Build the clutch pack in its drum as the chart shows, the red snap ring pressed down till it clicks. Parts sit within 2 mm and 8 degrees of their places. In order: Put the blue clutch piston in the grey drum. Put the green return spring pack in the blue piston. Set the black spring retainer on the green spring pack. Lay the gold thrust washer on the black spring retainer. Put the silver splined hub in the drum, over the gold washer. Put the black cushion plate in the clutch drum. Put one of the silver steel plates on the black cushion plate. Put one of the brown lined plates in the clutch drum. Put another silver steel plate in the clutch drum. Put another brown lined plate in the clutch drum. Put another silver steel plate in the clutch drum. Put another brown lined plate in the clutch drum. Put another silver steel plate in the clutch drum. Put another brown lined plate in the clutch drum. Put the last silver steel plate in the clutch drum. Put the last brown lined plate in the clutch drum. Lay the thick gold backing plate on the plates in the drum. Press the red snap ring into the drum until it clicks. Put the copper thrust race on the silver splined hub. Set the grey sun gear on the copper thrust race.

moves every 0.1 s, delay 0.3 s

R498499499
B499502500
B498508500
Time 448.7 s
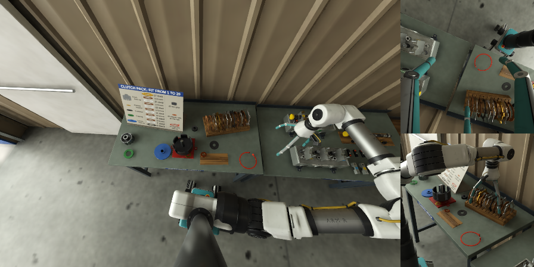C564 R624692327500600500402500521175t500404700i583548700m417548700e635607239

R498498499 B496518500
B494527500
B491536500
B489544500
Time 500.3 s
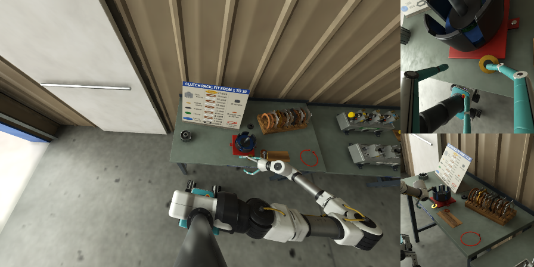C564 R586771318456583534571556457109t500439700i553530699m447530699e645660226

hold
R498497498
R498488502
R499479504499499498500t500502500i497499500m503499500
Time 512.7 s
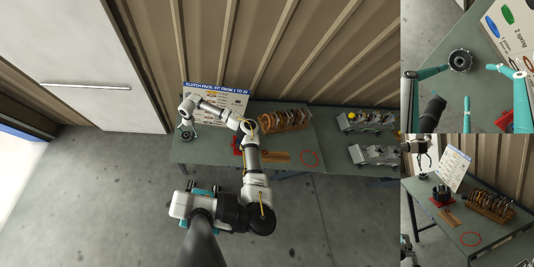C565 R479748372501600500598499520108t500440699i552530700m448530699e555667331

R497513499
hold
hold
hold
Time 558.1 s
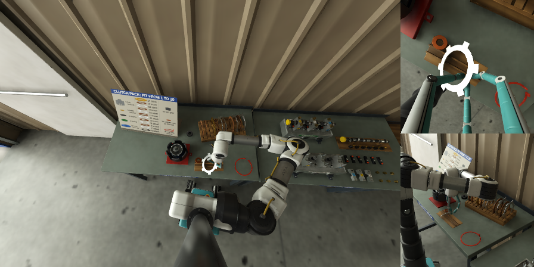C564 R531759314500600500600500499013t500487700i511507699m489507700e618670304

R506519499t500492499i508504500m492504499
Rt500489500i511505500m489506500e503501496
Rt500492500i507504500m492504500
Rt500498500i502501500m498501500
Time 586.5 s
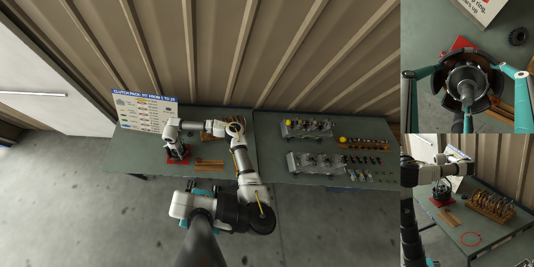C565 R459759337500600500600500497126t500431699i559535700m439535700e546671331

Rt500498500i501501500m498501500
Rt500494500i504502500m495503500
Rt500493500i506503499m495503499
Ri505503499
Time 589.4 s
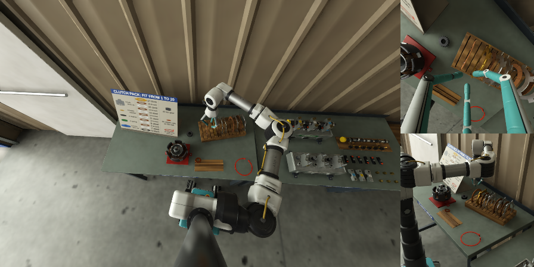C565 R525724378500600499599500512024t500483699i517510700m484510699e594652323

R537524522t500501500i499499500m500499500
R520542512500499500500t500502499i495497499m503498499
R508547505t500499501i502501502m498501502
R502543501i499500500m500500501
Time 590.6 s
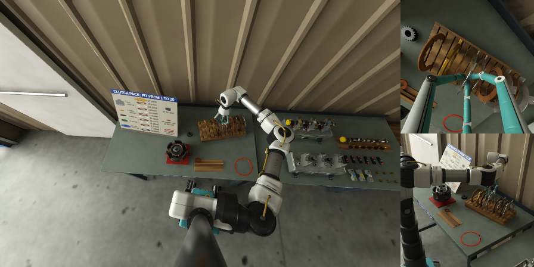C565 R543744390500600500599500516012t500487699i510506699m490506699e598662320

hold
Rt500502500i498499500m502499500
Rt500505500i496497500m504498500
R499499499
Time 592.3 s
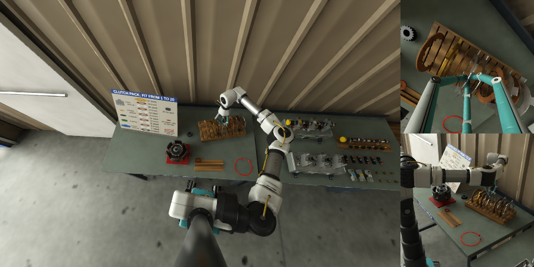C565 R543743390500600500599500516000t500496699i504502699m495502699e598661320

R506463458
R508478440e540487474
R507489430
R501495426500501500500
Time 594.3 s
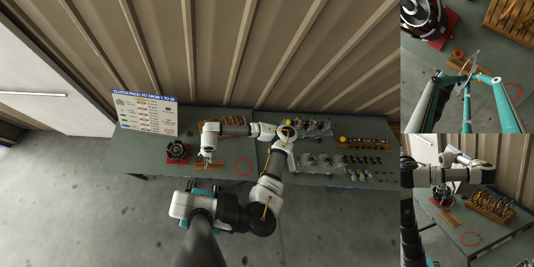C565 R511739315501600500600499500000t500496699i504502699m495502699e599660320

hold
hold
R499500499
hold
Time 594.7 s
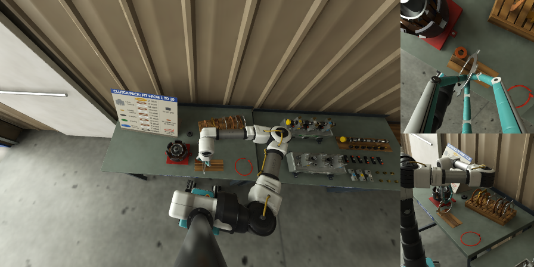C565 R510746314500600500600500500000t500496699i504502699m495502699e597664320

hold
R506501499t500507497i490494495m510495495
R513503499t500501499i497498498m504498498
R520505499t500494500i504502500m496502500
R524506499t500492501i507504501m494504501
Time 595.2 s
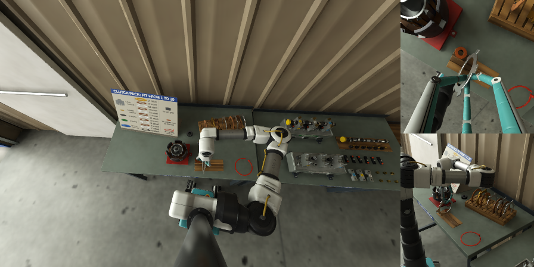C565 R510746314500600500600500500000t500496699i504502699m495502699e597664320

R528509499
R531512499i503502500
R535518500t500499500
R537524499e534504471
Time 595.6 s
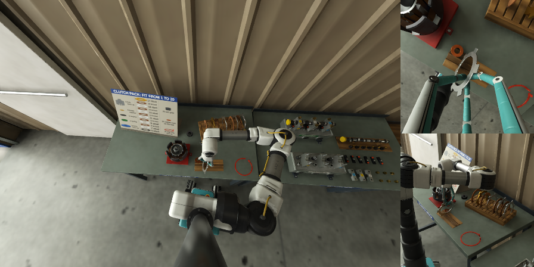C565 R516748314500600500600500500009t500489700i509505700m491505699e605665316

R536530499
R533534499
R528538499
R523540499
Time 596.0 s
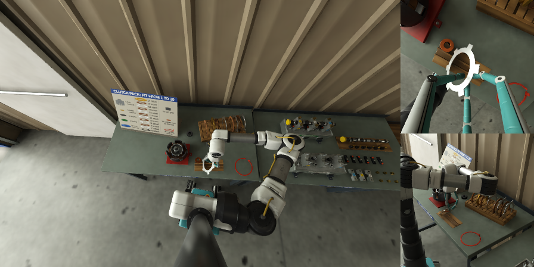C564 R525752314500600500600500500012t500487700i511506699m489507700e612666310

R517537499
R511530499t500498500i503501500m497501500
R506520499t500492500i508504500m492504500
Rt500489499i511505499m491505499
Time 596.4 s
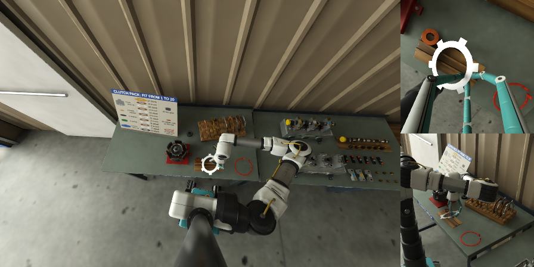C564 R535766314500600500600500500013t500486700i511507700m489507700e620671302

Ri507504500m494503500
Rt500498500i502501500
hold
Rt500502500
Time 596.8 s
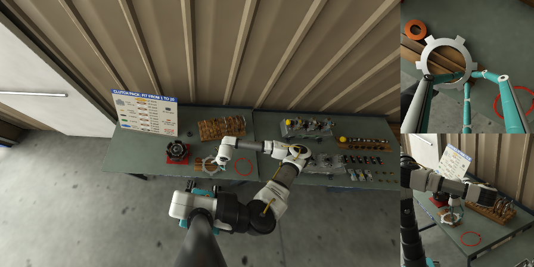C564 R537772314500600500600500500033t500477699i520511699m481511699e620674300

Rt500501500
R499497500
R496490500
R493482500t500497500i502501500m498501500
R486483499500494500500t500491500i507504500m493504500
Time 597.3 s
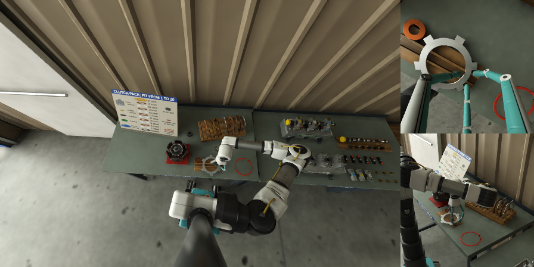C564 R537772314500600500600500500034t500477699i520512699m480512700e620674300

R481488499500488500500t500486500i512507500m488507500
R477495498500481500500t500484500i514508500m486508500
R477499499500478499500t500484500i515509500m485509500
R477500499500476499500t500484500i515509500m485509500e481498518
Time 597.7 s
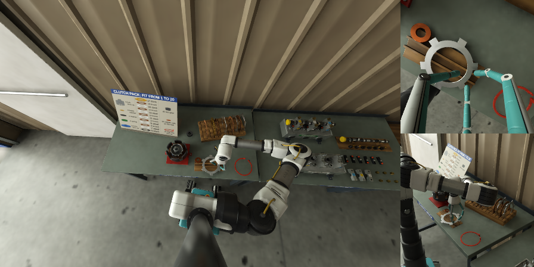C564 R534768314500600500600500504051t500468700i527516699m473516700e619672302

R477500499500476500500t500484500i515509500m485509500e480497517
R478500500500477500500t500484500i515508500m485508500e482496516
R479500500500479500500t500484500i515508500m485508500
R483500499500482500500t500483500i515508500m485508499
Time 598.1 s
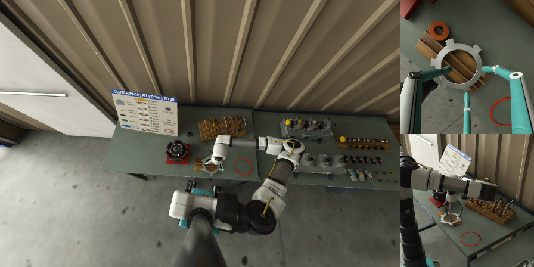C564 R528768314501600500596499527095t500446700i547527700m453527700e612672308

R487500499500486500500t500483500i514509500m486509499
R492500499t500484500i514509500m486509500
Rt500485500i514508500m486508500
hold
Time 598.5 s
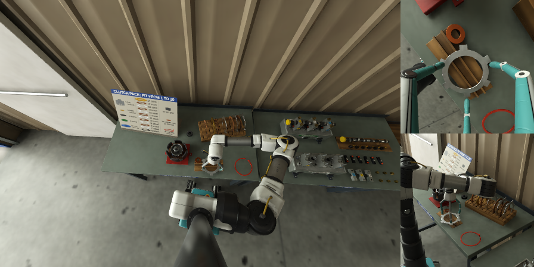C564 R523768314501600500589499546141t500423700i566538700m434538700e607671313

hold
hold
hold
R498506499
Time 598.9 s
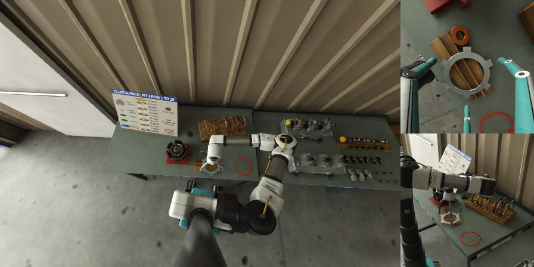C564 R522768314500600500587500549172t500408700i580546700m420546700e607671313

R498513499
R498518499
R498518499
R498512499500500500500
hold
R499502499
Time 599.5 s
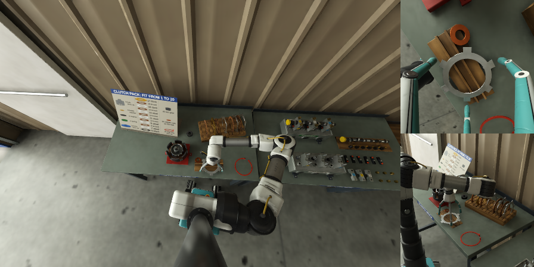C564 R522772314500600500587500549172t500408700i580546700m420546700e606673313

Rt500502500i498499500m502499500
Rt500508500i493496500m507496500
Rt500511500i490495500m510494500
Rt500511500i491495500m510494500
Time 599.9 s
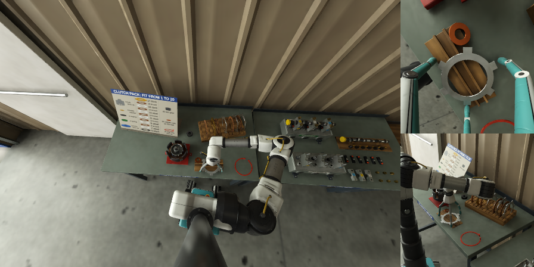C564 R522774314500600500587500549171t500408700i580546700m420546700e606675313

Rt500507500i501501500m499501500
Rt500507502i490494503m511494503
Rt500514503i477486504m523486504
Rt500520503i467480503m533480503
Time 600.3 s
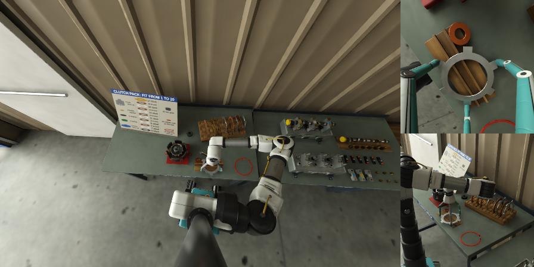C564 R522774314500600500587500549155t500417699i573542699m427542699e606675313

R499498499t500521503i468483503m532482503
R499489499i469484503
R498477500
R494459501500499500500m531483503
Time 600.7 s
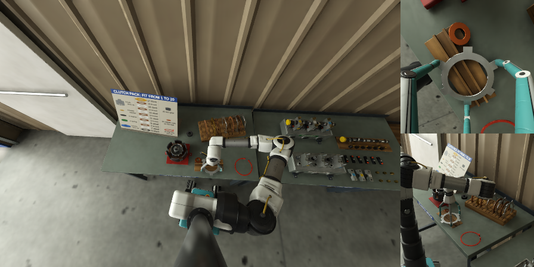C564 R522774314500600500587500549152t500418700i572541700m428541700e606675313

R489445503
R480435506500496500500
R470433509500494500500e479462519
R458438513500491500500
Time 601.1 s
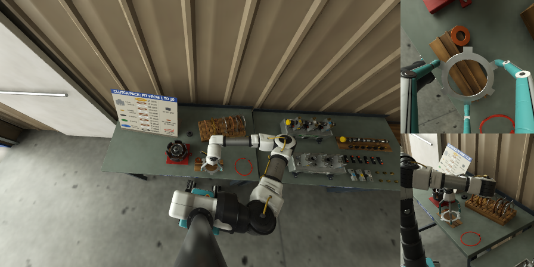C564 R520765314500600500587500550152t500419700i572541700m428541700e606670314

R448445517500489500500
R439455520499488499500m532484503
R433463522499487500500
R430469523500486500500
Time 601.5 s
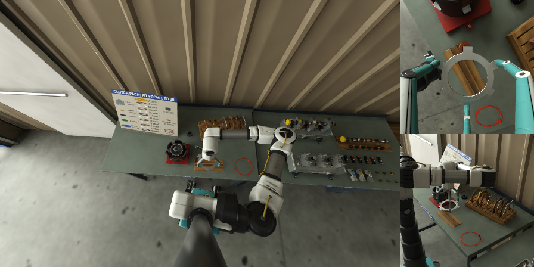C564 R510747318500600500583500556152t500419700i572541700m428541700e597660321

R428473524500485500500
R428475524501485500500
R427477524501485500500
R427487524500485501500
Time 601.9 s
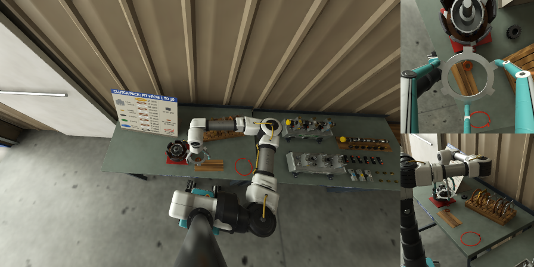C565 R494738324501600499575500566152t500419700i572541700m428542700e583656327

R430500523500486501500
R441521519500488501500
R455538515501491501500
R472543509
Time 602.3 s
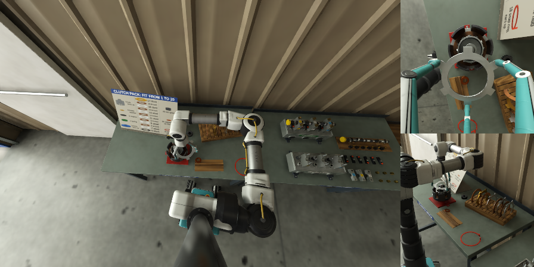C565 R473732332501600499564500577152t500419700i572541700m428542700e563653332

R485538504
R493525501
R498513499501499500500
hold
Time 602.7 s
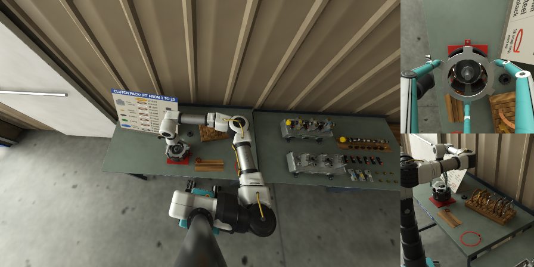C565 R459743337501600499557500582152t500419700i572541700m428542700e547660332

hold
hold
hold
R500500499
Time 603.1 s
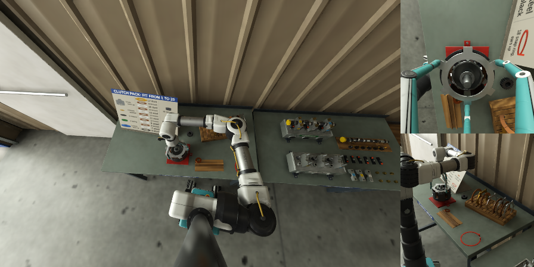C565 R459747337501600500556500583152t500419700i572541700m428542700e547662332

R500502499500500501500i469485503m532484503
R500503499499500501500
R500504499
R500505499
R500507499
R500510499
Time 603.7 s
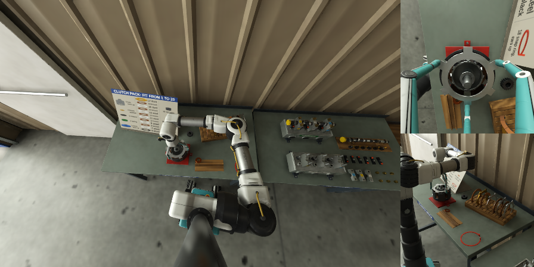C565 R459748337500600500556500583152t500419700i572542700m428542700e547662332

R500512499
R499518499
R499524499
R499525499
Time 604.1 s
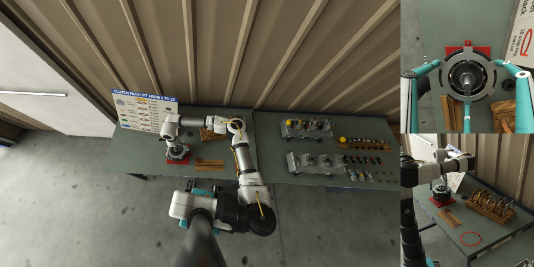C565 R459750337500600499556501583152t500419700i572542700m428542700e547664332

R500522499
R499514499
hold
hold
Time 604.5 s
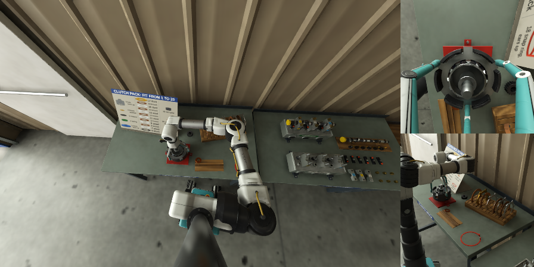C565 R459757337500600499556501583152t500419700i572542700m428542700e546668331

hold
hold
Rt500510502i484492503m516492503
Rt500499500i500500501m500500501
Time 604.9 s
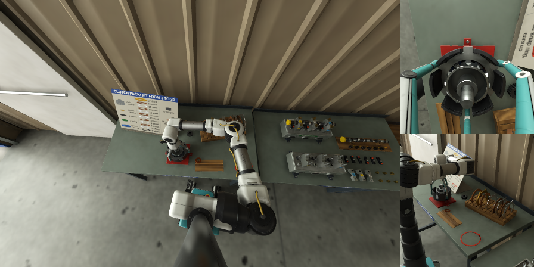C565 R459760337500600499556501583152t500419700i571542700m428542700e546669331

Ri501500500m499500500
Rt500498500i501501500m499500500
Rt500498500i501501500m499501500
Rt500498500i502501500m499501500
Rt500494500i505502500m496502500
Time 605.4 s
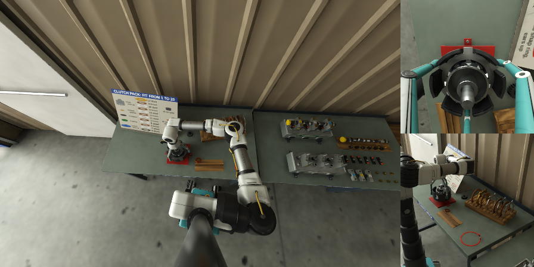C565 R459760337500600499556501583156t500417700i574543700m426543699e546669331

Rt500494500i503501500
Ri502501500
hold
R500494499
R500483499
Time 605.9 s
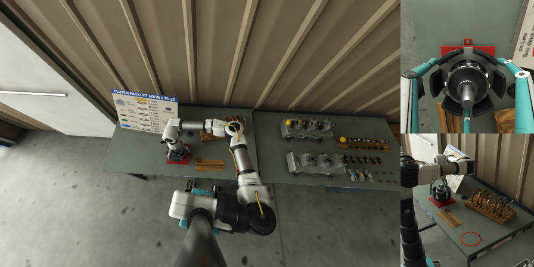C565 R459760337500600499556501583169t500409700i579546700m421546699e546669331

R501467501
R503450503500501500500
R507439507500503500500t500505500i496497500m505497500
R514434512500506500500t500510500i491495500m510494500
R523438520500510500500t500511500i491495500m510494500
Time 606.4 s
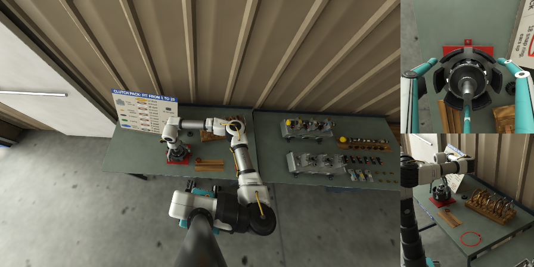C565 R459753337499600499556501583169t500409700i579546700m421546699e547665332

R533445528500514500500t500511500i491495500m510494500
R541455535500518499500t500511500i491495500m510494500
R547466541500521499500t500510499i491495499m510494500
R551475544500522499500t500510500i491495500m510494500
